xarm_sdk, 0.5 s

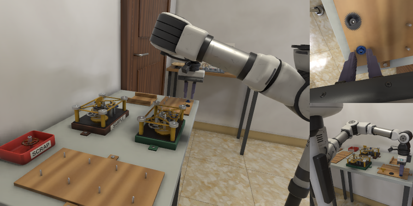R 553 -365 39, 1 0 -100, 100 -1 1, 20. Base. Camera 470 513 294, 25 -91 -33, -96 -29 6
arm.set_servo_cartesian([553.3, -365.2, 39.2, 179.7, -0.2, 89.7])
arm.set_gripper_position(157)
base.move(0.0, 0.0, 0.0)

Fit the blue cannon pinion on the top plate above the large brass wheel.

arm.set_servo_cartesian([553.8, -363.1, 23.9, 179.7, -0.2, 89.6])
arm.set_gripper_position(64)
base.move(0.0, 0.1, 0.0)
